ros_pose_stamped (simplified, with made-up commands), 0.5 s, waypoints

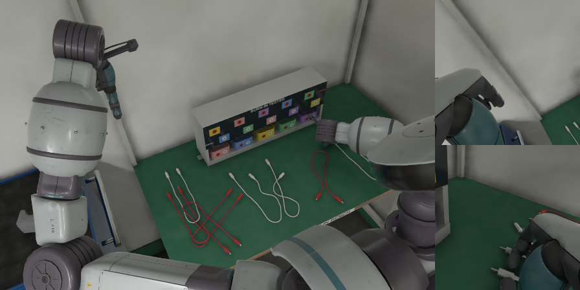R 689 -440 3, 30 -4 -95, 2 -100 5, 7, tips 25 39 133, 27 77 135, 8 55 93. L 688 376 605, 0 0 -100, -100 0 0, 84, tips 22 14 152, 22 -126 154, 8 -55 93. Base. Camera -124 405 1190, 64 -25 -73, -43 -90 -8
right_pose: {position: {x: 0.6889, y: -0.4402, z: 0.0027}, orientation: {x: 0.988, y: 0.014, z: 0.150, w: 0.024}}
right_gripper: {position: 0.0068}
right_thumb: {thumb_x: 0.0246, thumb_y: 0.0388, thumb_z: 0.1333}
right_index: {index_x: 0.0267, index_y: 0.0774, index_z: 0.1352}
right_middle: {middle_x: 0.0084, middle_y: 0.0546, middle_z: 0.0927}
left_pose: {position: {x: 0.6876, y: 0.3762, z: 0.6051}, orientation: {x: 0.706, y: -0.708, z: -0.001, w: 0.002}}
left_gripper: {position: 0.0836}
left_thumb: {thumb_x: 0.0215, thumb_y: 0.0138, thumb_z: 0.1519}
left_index: {index_x: 0.0218, index_y: -0.1256, index_z: 0.1540}
left_middle: {middle_x: 0.0082, middle_y: -0.0548, middle_z: 0.0932}
base: {forward: 0.0000, left: 0.0000, turn_left: 0.000}

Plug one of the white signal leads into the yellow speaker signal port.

right_pose: {position: {x: 0.6887, y: -0.4400, z: -0.0025}, orientation: {x: 0.988, y: 0.014, z: 0.150, w: 0.024}}
right_gripper: {position: 0.0076}
right_thumb: {thumb_x: 0.0241, thumb_y: 0.0384, thumb_z: 0.1333}
right_index: {index_x: 0.0267, index_y: 0.0776, index_z: 0.1353}
right_middle: {middle_x: 0.0084, middle_y: 0.0546, middle_z: 0.0936}
left_pose: {position: {x: 0.6871, y: 0.3761, z: 0.6054}, orientation: {x: 0.706, y: -0.708, z: -0.001, w: 0.002}}
left_thumb: {thumb_x: 0.0215, thumb_y: 0.0137, thumb_z: 0.1519}
left_index: {index_x: 0.0216, index_y: -0.1296, index_z: 0.1525}
left_middle: {middle_x: 0.0082, middle_y: -0.0541, middle_z: 0.0935}
base: {forward: 0.0000, left: 0.0001, turn_left: 0.000}
